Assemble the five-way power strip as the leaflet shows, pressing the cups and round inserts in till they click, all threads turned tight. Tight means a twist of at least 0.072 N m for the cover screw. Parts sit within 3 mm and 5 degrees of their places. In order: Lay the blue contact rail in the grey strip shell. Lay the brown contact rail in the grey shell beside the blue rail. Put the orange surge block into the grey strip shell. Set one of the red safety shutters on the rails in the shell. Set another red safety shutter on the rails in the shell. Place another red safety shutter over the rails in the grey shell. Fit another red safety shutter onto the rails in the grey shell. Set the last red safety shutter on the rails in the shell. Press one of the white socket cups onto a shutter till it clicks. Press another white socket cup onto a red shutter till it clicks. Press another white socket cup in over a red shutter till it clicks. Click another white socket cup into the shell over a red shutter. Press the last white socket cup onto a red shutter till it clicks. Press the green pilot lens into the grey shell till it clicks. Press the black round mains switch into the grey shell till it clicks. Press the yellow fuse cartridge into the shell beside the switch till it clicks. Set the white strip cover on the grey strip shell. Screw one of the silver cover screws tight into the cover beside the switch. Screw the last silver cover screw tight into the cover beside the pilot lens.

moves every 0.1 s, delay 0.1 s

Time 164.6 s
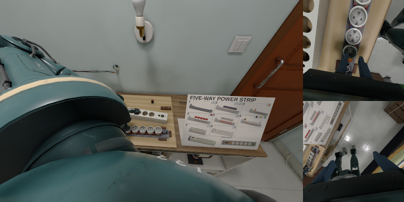C545 R594543248500600499568499427110e609501176 L460633324500600500494500400029e405527323 E547545

L487513484
L494510493
hold
hold
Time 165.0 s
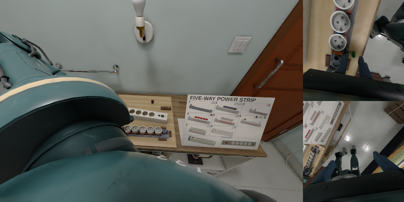C545 R594543248500600499568499427110e609501176 L455637317501600501494501400029e405525321 E547545

hold
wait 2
L500508501
L500514501
L500516500
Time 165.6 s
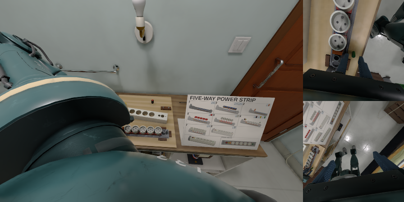C545 R594544249500600499568499427110e609501177 L455638317501600501494501400029e405526322 E547545

L500512500
L500508499
hold
L500501500
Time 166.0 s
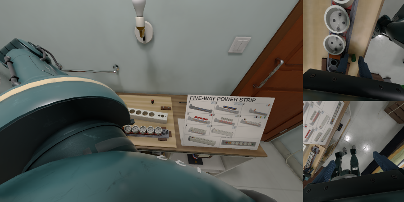C545 R594544248500600499568499427110e609501176 L455643317501600500494500400029e407530325 E547545

hold
L500500500500500500471
hold
hold
hold
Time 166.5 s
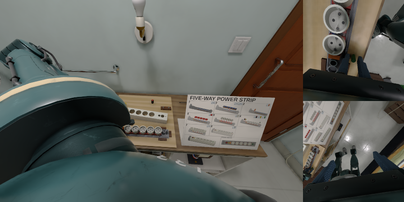C545 R594544248500600499568499427110e609501176 L455643317501600500494500400019e407530325 E547545

hold
hold
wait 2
L500489500
L502477501
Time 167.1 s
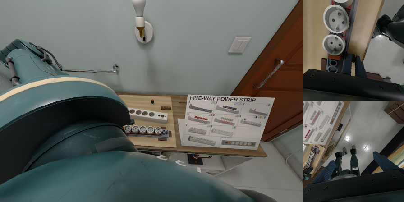C545 R594544248500600499568499427110e609501176 L455643317501600500494500400011e407530325 E547545

L511469502e491485486
L523468503
L538475505
L549484506
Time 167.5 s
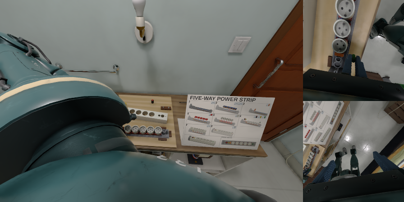C545 R594543248500600499568499427110e609501177 L460631318501600501494501400011e404525321 E547545

L555492507
L555496507
L555499507
L556500507
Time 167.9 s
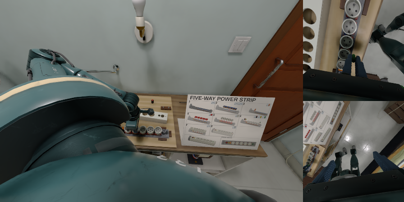C545 R594543248500600499568499427110e609501176 L482626321500600500494500400011e414540333 E547545

L555502507
L554505508e551530519
L551508507e550523515
L544510506
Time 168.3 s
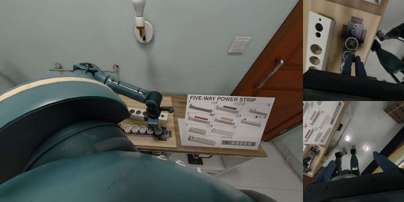C545 R594543248500600499568499427110e609501176 L506627324500600500494500400011e435556343 E547545

L530513503
L514514501
L504511501
hold
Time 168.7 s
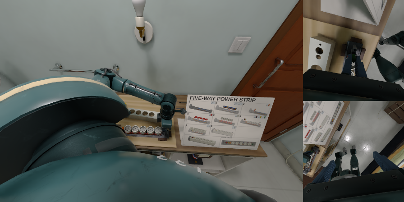C545 R594544248500600499568499427110e609501176 L519632325500600500494500400011e448562346 E547545

L500501500
hold
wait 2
L500502500
L500503500
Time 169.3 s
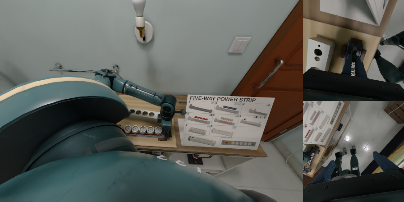C545 R594544248500600499568499427110e609501176 L519633325501600500494501400011e448563345 E547545

L500505499
L500506499
L500506500
L500505500
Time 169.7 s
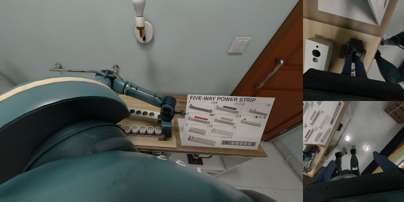C545 R594544248500600499568499427110e609501176 L519635325501600500494500400011e449564345 E547545

hold
hold
L500500500
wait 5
L500506500
L500511500
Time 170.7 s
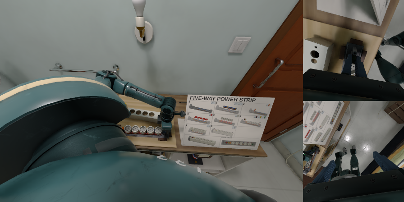C545 R594544248500600499568499427110e609501176 L519636325501600500494501400011e449564345 E547545

L499512500
hold
hold
hold
L500506500
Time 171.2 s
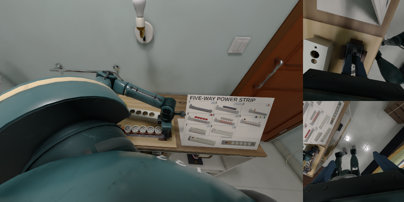C544 R594544249500600500568499427110e609501177 L520637326501600501494501400011e449564345 E547545

L500502500
L500501500
hold
hold
hold
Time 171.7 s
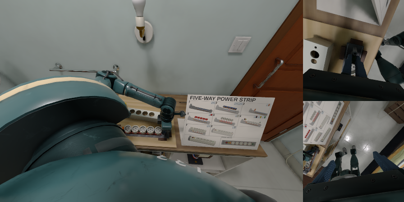C545 R594543248500600499568499427110e609501177 L519637325501600501494501400011e449564345 E547545

L500501500500500500510
hold
hold
hold
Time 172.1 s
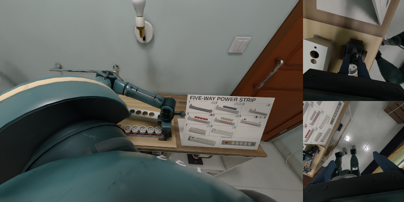C545 R594543248500600499568499427110e609501176 L519637325501600501494501400021e449564345 E547545

L500498500500500500516
L500488500
L500478503
L496476517
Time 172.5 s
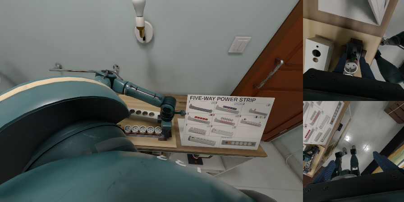C545 R594544248500600499568499427110e609501176 L519634325501600501494501400037e448564345 E547545

L492480532
L488488545
L487496552
L487502554
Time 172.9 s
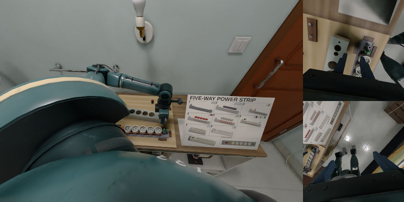C545 R594544248500600499568499427110e609501176 L516626340501600500494500400037e443557346 E547545

L487504554
L486505554
L486506554
L487508554
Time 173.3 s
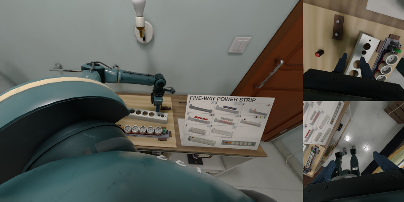C545 R594544248500600499568499427110e609501176 L510628364501600500494500400037e439555345 E547545

L487510553e510502503
L488511549e513501504
L489511544
L492512533
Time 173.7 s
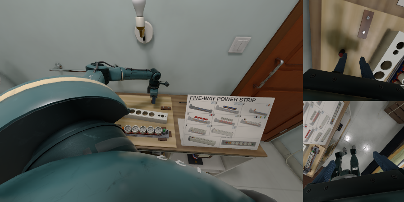C545 R594544248500600499568499427110e609501176 L505632385501600500494500400037e443556346 E547545

L495511522
L498507510
hold
hold
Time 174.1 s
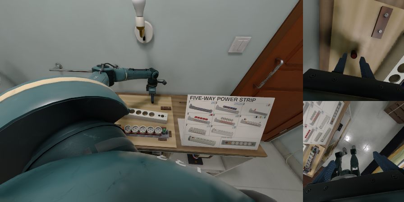C545 R594543248500600499568499427110e609501176 L503636393501600500494500400037e448558347 E547545

L500500500
L500502500
L500508500
L500514500
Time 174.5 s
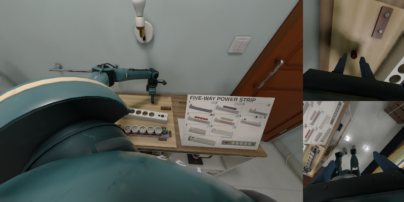C545 R594543248500600499568499427110e609501176 L503637393501600500494501400037e448559347 E547545

L500515500
L500513500
L500508499
L500504499
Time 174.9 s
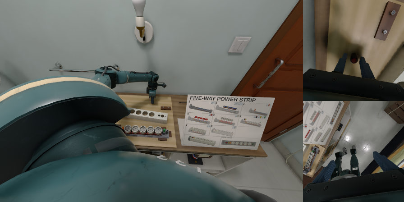C545 R594543248500600499568499427110e609501176 L503642393501600500494500400037e450561346 E547545

L500501500
L500501500500500500463
L500500500
hold
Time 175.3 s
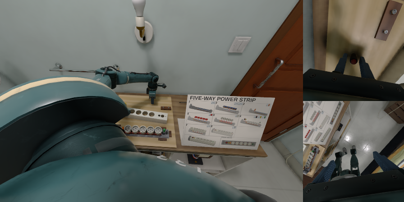C545 R594543248500600499568499427110e609501176 L503643393501600500494500400031e450561346 E547545

hold
hold
hold
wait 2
L498489499
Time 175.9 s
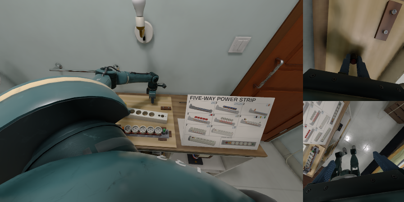C545 R594543248500600499568499427110e609501176 L503643393501600500494500400019e450561346 E547545

L495477495
L487471485
L478471474
L469476466
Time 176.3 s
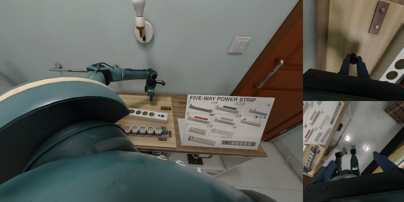C545 R594544248500600499568499427110e609501176 L499633389501600501494501400019e443557346 E547545

L464483460
L463491458
L462495457
L462498456
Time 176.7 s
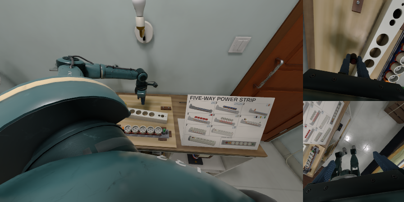C545 R594544248500600499568499427110e609501176 L484627372501600501494501400019e424547339 E547545

L462500456
L462501458
L462503458e477472474
L463505458e479475473
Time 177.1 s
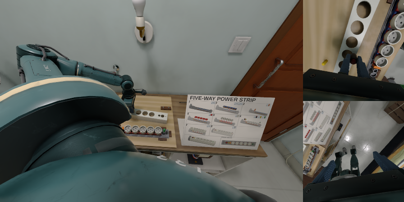C545 R594543248500600499568499427110e609501176 L467627354501600501494501400019e410534328 E547545

L463507458
L465509461
L469510465
L477510474
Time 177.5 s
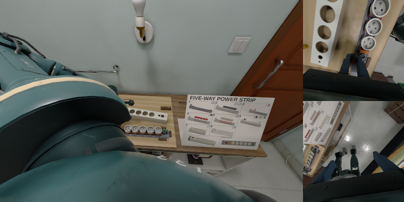C545 R594544249500600499568499427110e609501177 L452631337501600501494501400019e403523318 E547545

L485510483
L492507492
hold
hold
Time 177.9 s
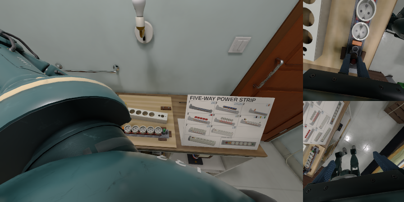C545 R594544248500600499568499427110e609501176 L446634330501600500494500400019e402520315 E547545

hold
L500501500
L500502500
L500504500
L499505500
L499506500
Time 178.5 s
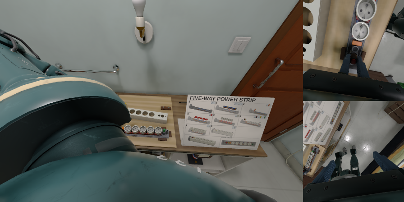C545 R594544248500600499568499427110e609501176 L446635330501600500494500400019e402520316 E547545

L500500500
hold
hold
hold
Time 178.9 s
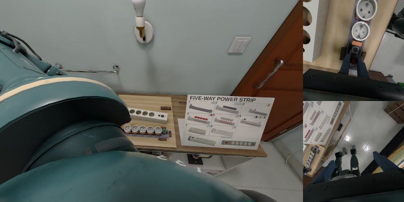C545 R594544248500600499568499427110e609501176 L446635330501600500494500400019e402521316 E547545

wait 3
L500499500
L500498500
L500500500
L500503500
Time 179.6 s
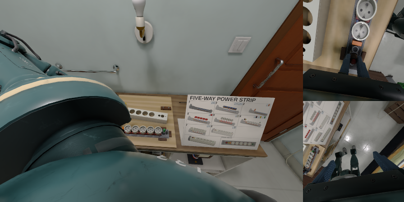C545 R594544248500600499568499427110e609501176 L446635330501600500494501400019e402520316 E547545

L500506500
L500500500
hold
hold
